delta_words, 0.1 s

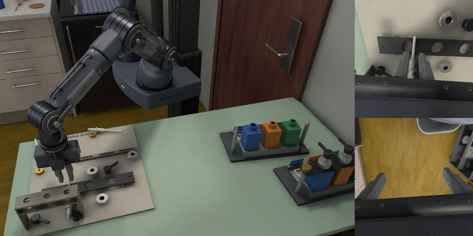R -462 470 1424, 0 100 0, 47 0 -88, 110. L -322 694 594, 0 100 0, 98 0 22, 18. Base. Camera 775, 0 62 78, 100 -1 0

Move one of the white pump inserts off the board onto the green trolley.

R right 0 tipaway 0 L down 4 B500500500
